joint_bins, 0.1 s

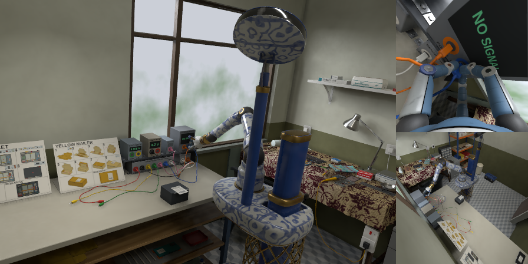R joints 40 57 36 92 -1 -18 25, 765 -133 151, 86 2 -51, 28 -85 44, 7, tips 0 -16 144, 2 1 138, -15 9 145. Torso joints 527. Base. Camera -876 1141 818, 75 -61 -26, -61 -79 9

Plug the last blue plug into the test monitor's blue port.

128 128 128 129 128 128 128 49 128 128 128 128 128 128 128 128 128 128 128 128 128
